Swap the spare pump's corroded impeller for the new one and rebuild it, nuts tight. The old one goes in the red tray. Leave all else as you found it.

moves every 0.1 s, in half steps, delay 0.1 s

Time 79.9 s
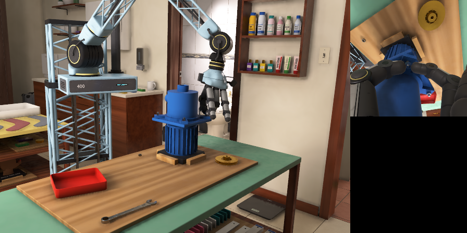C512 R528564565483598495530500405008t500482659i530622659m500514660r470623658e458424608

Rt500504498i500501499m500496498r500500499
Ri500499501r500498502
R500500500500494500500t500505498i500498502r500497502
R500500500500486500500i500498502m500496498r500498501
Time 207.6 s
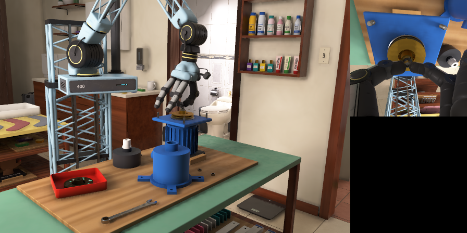C512 R504557564488599502433494426005t500483658i530612667m500511661r470609668e450411622

Rt500499500
Rt500498500i500498501m500502500
Rt500498500i500497502m500502500
Rt500496500m500504500
Rt500496500i500498502
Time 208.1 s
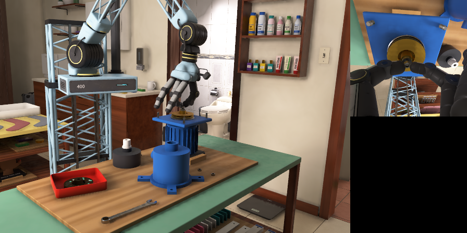C512 R504557563488599502433494426008t500481658i530611668m500513661r470609668e450411622

Rt500498500i500502499m500504500r500504498
Rt500501500i500510493r500509494
R497498502506500505500t500502500i500509493r500511492
R493496508518502511500t500502500i500506495r500510493
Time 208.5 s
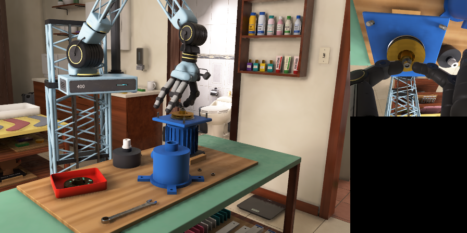C512 R504557563488599502433494426015t500478658i530612668m500517661r470613666e450411622

R490496510525502516500i500505496r500507494
R490498510525500516500t500501500i500505496r500504497
R493498510520500513500r500502498
R493498508514500509500i500505496
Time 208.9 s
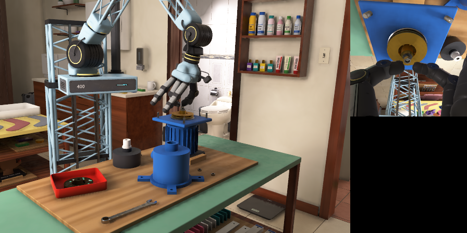C512 R502556565478596516433498426014t500480658i530618663m500518661r470623658e453415617

R490502500509500506500i500505495m500499499
R487508492
R494512485i500504496
R507506480
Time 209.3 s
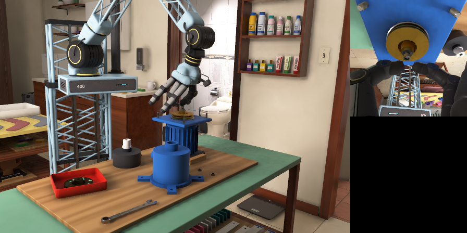C512 R500557566474594523433500426013t500480658i530621661m500517660r470624657e454418614

R518502474
R523502468
R525504477
R525504504t500505498i500505496
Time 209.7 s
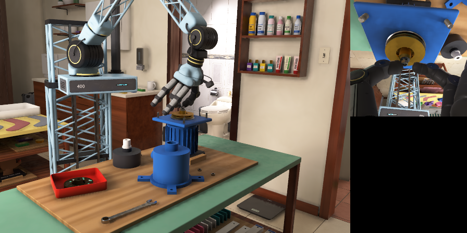C512 R503557562474594523433500425016t500477659i530621660m500517660r470624657e457421611

R517500527t500506497
R499498533t500503499
R483500530t500501500i500501499
R477500532t500499501
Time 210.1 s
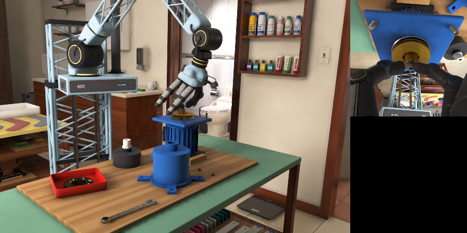C512 R506557564474594523433500426015t500482657i530625657m500520661r470624657e458421612

R477500522m500496499
R471502492t500499500m500496499
R479500468m500498500
R499500466m500500501
